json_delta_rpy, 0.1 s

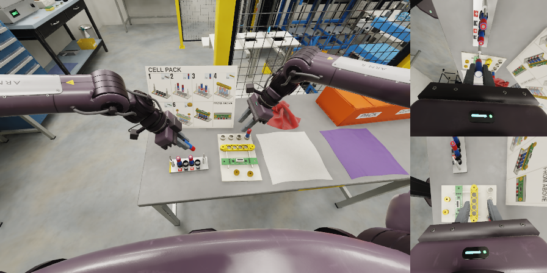R 525 -201 160, -1 46 -89, 100 1 0, 40. L 443 31 178, 0 -51 -86, 100 1 0, 17. Base. Head -6 53. Camera 131 -8 624, 60 -6 -80, -10 -100 0

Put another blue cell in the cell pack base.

{"right": {"position": {"x": 5.5, "y": -7.6, "z": -4.1}, "rotation": {"roll": -3.7, "pitch": -0.1, "yaw": 0.0}}, "left": {"position": {"x": 0.5, "y": 2.3, "z": -2.5}, "rotation": {"roll": 3.7, "pitch": -0.3, "yaw": 0.0}, "grip": 0.01}}
